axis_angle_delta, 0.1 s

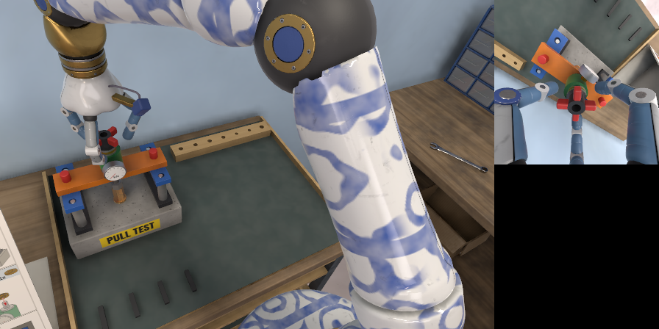R 557 210 1016, 0 0 -100, -15 99 0, 62, tips 0 -39 141, 34 19 141, -33 20 141. Base. Camera 77 240 1453, 56 -40 -73, -47 -88 11

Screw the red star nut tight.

position: 0.0 0.0 0.1; rotation: 0.00 0.00 1.00 28.0; gripper: 6.2; thumb: 0.0 0.0 0.0; index: 0.0 0.0 0.0; middle: 0.0 0.0 0.0
base: 0.0 0.0 0.0
